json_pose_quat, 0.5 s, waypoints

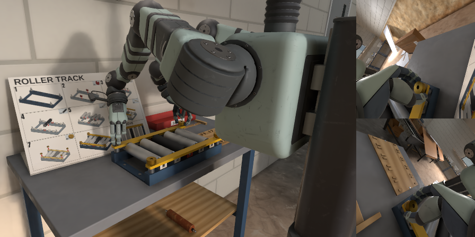R 476 -157 73, 0 -1 -100, -95 -31 0, 28, tips 12 19 104, 20 59 106, 5 61 106, -9 36 47. L 477 145 75, -1 0 -100, 87 -49 -1, 28, tips 12 -19 105, 20 -60 106, 6 -59 105, -8 -36 47. Base. Camera -173 524 375, 67 -68 -29, -71 -71 2
{"right": {"position": [0.476, -0.157, 0.073], "rotation": [0.002, 0.809, -0.588, 0.001], "gripper": 0.028, "thumb": [0.012, 0.019, 0.104], "index": [0.020, 0.059, 0.106], "middle": [0.005, 0.061, 0.106], "ring": [-0.009, 0.036, 0.047]}, "left": {"position": [0.477, 0.145, 0.075], "rotation": [0.004, -0.862, -0.507, 0.003], "gripper": 0.028, "thumb": [0.012, -0.019, 0.105], "index": [0.020, -0.060, 0.106], "middle": [0.006, -0.059, 0.105], "ring": [-0.008, -0.036, 0.047]}, "base": [0.000, 0.000, 0.000]}

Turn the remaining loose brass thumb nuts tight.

{"right": {"position": [0.475, -0.157, 0.073], "rotation": [0.000, 0.998, -0.060, -0.002], "gripper": 0.037, "thumb": [0.012, 0.015, 0.104], "index": [0.020, 0.064, 0.106], "middle": [0.005, 0.064, 0.105], "ring": [-0.009, 0.034, 0.054]}, "left": {"position": [0.476, 0.145, 0.075], "rotation": [0.005, -0.825, -0.565, 0.005], "gripper": 0.037, "thumb": [0.012, -0.015, 0.105], "index": [0.020, -0.064, 0.106], "middle": [0.006, -0.064, 0.106], "ring": [-0.008, -0.034, 0.054]}}
